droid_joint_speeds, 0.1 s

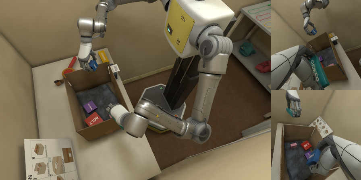R joints 56 46 -53 115 65 -67 29, 609 -59 1144, -14 5 -99, 67 74 -5, 42, tips 13 19 134, 25 77 135, 7 78 135, -11 71 131. L joints 19 44 2 120 81 -93 -28, 546 301 1134, 4 -8 -100, -38 92 -9, 104, tips 9 12 131, 26 -110 135, 7 -108 136, -11 -108 132. Torso joints 914. Base. Camera 584 572 1886, -19 -45 -87, -94 35 2

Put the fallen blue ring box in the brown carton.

[0.43, -0.40, -0.31, -0.79, -0.02, -0.25, -0.28, 0.73, 0.000, 0.000, 0.000, 0.000, 0.000, 0.000, 0.000, 0.000, 0.000, 0.000, 0.000, 0.000, 0.00, 0.00, 0.00, -0.03, 0.00, 0.00, -0.02, 0.13, 0.000, 0.000, 0.000, 0.000, 0.000, 0.000, 0.000, 0.000, 0.000, 0.010, -0.012, 0.002, 0.000, 0.000, 0.000, 0.00]
